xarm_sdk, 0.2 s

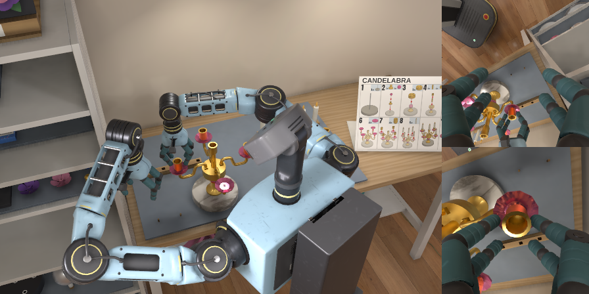R 535 -4 218, -1 -2 -100, 63 77 -3, 35, tips 19 -25 131, 19 25 131, -19 25 131, -19 -25 131. L 383 222 359, 6 -9 -99, 81 58 0, 65, tips 18 40 131, 19 -41 131, -19 -40 131, -19 40 131. Base. Camera -411 583 1285, 57 -46 -68, -65 -76 -3
right.set_servo_cartesian([535.4, -3.6, 218.4, -178.5, 0.2, 140.6])
right.set_gripper_position(263)
right.move_thumb(19.0, -25.5, 131.4)
right.move_index(18.6, 25.3, 131.1)
right.move_middle(-18.6, 25.0, 131.0)
right.move_ring(-18.6, -24.9, 131.0)
left.set_servo_cartesian([383.0, 221.5, 359.1, -179.7, 6.1, 125.6])
left.set_gripper_position(493)
left.move_thumb(18.4, 40.5, 130.8)
left.move_index(18.6, -40.6, 131.1)
left.move_middle(-18.6, -40.5, 131.2)
left.move_ring(-18.6, 40.2, 131.1)
base.move(0.0, 0.0, 0.0)

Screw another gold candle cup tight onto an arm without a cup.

right.set_servo_cartesian([539.5, 5.9, 217.6, -178.5, -0.4, 173.6])
right.set_gripper_position(258)
right.move_thumb(19.0, -25.4, 131.4)
right.move_index(18.6, 24.9, 131.1)
right.move_middle(-18.6, 24.6, 131.1)
left.set_servo_cartesian([382.8, 221.6, 359.1, -179.7, 6.2, 125.6])
left.set_gripper_position(498)
left.move_thumb(18.8, 40.9, 130.7)
left.move_index(18.6, -41.4, 131.1)
left.move_middle(-18.6, -40.2, 131.2)
left.move_ring(-18.6, 39.9, 131.1)
